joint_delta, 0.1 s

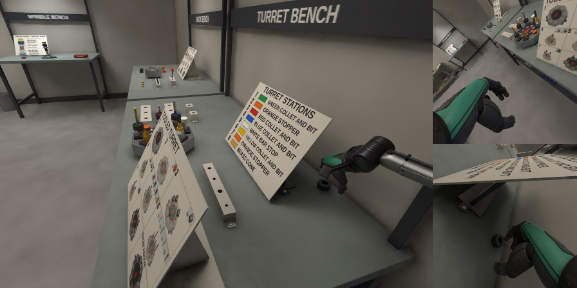R joints 68 68 -66 87 50 -52 18, 609 -460 63, 6 -32 -95, 100 6 4, 35, tips 15 12 125, 15 81 125, 6 44 75, -10 40 66, -22 39 59. L joints 57 96 -31 116 87 -73 24, 455 406 258, -2 2 -100, -100 -1 2, 43, tips 15 -17 125, 24 -76 125, 6 -76 125, -10 -41 66, -22 -39 59. Torso joints 233. Base. Head -8 22. Camera 154 -14 490, 86 -14 -50, -15 -99 2

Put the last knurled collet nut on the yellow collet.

R513450499428508499455501t500500500i500500500m500500500r500500500l500500500 Lt500500500m500500500r500500500l501500500 B500500500
